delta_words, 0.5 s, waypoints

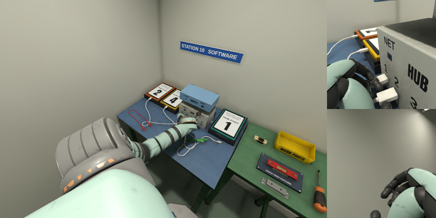R 502 414 -2, 44 54 72, 86 -48 -17, 14, tips 14 21 91, 14 58 91, 5 36 63. L 117 644 595, 41 77 49, 74 3 -67, 12, tips 13 -22 91, 15 -55 91, 6 -37 54. Base. Head 55 42. Camera 672, -2 68 73, 100 4 0

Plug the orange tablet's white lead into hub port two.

R left 1 tipaway 0 close 1t500500500m500500500 L left 11 down 5 near 11 tipnear 2 ccw 2 tipright 1 open 1t501500500i499497501m500501507 B500500500 E500500
